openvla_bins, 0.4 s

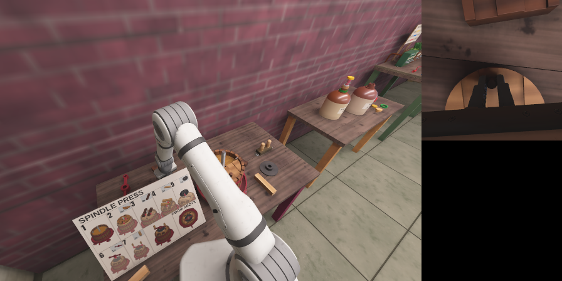R -256 211 934, -18 57 81, 74 -46 49, 16. Base. Camera 833, 0 -73 -69

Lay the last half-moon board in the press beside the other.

128 124 125 128 128 128 0 128 128 128
